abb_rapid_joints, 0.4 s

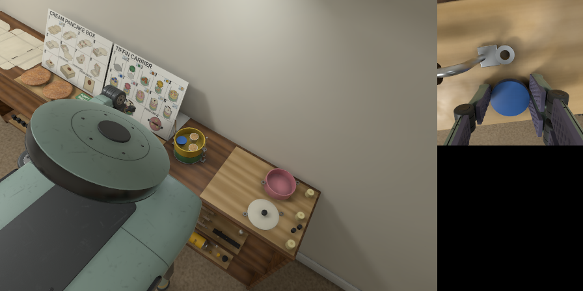R joints -114 98 86 112 81 91 9, 469 384 27, 0 0 -100, -13 -99 0, 45. Torso joints 552. Base. Camera -34 -275 1037, 57 21 -79, 52 -84 15
MoveAbsJ [-114.5,98.2,86.1,112.2,80.7,90.6,9.4], vmax, fine, tool0;
g_MoveTo 44.6;
Set_torso [552.1];
Set_base [0.0,0.0,0.0];

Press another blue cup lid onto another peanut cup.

MoveAbsJ [-117.0,103.2,79.1,115.9,73.2,93.7,-0.1], vmax, fine, tool0;
g_MoveTo 34.9;
